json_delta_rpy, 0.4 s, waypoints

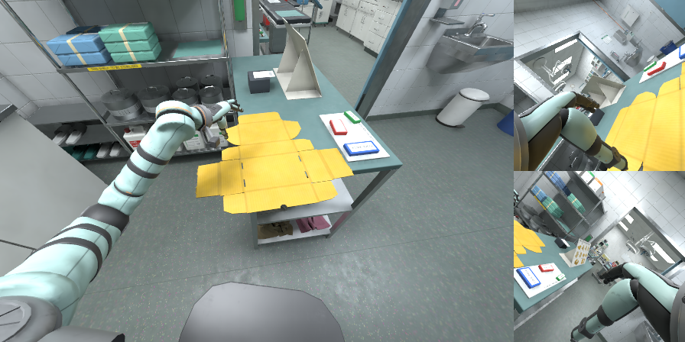R 497 -603 1201, 38 18 -91, 82 38 42, 81, tips 13 -11 103, 18 89 104, 3 90 105. L 597 138 1015, 45 -21 -86, -78 37 -50, 81, tips 13 10 103, 18 -89 104, 3 -90 105. Base. Camera 149 6 1344, 62 8 -78, 11 -99 -2

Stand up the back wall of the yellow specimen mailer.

{"right": {"position": {"x": 0.7, "y": 0.3, "z": -0.2}, "thumb": {"thumb_x": 0.0, "thumb_y": -0.2, "thumb_z": 0.5}, "index": {"index_x": -0.1, "index_y": 0.1, "index_z": 0.3}, "middle": {"middle_x": 0.1, "middle_y": 0.6, "middle_z": -0.2}}, "left": {"position": {"x": 0.6, "y": 0.9, "z": -0.9}, "thumb": {"thumb_x": 0.1, "thumb_y": 0.5, "thumb_z": -0.3}, "index": {"index_x": -0.1, "index_y": 0.5, "index_z": 0.4}, "middle": {"middle_x": 0.1, "middle_y": -0.2, "middle_z": 0.0}}, "base": {"forward": -1.8, "left": -73.9, "turn_left": 6.9}}
